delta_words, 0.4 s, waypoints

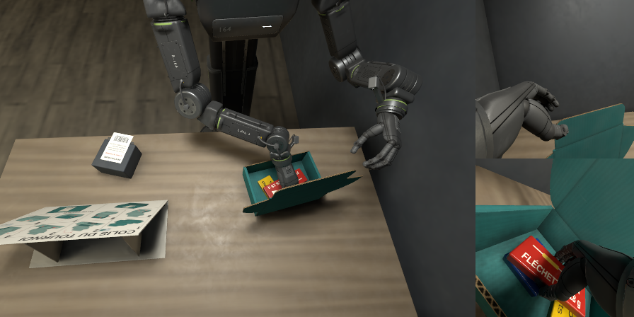R 211 796 279, 1 100 -2, 48 -2 -88, 49, tips 13 10 105, 18 72 105, 3 72 105, -10 73 102, -23 71 92. L 319 487 241, -61 67 -43, -27 34 90, 35, tips 13 -16 104, 17 -63 105, 3 -63 105, -10 -64 102, -23 -65 92. Base. Camera 829, 4 90 43, 100 -4 0

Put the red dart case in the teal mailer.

R right 0 open 1t500499500i500502500m500502500r500502500l500501500 L away 1t500501500i500500500m500500500r500500500l500500500 B500500500
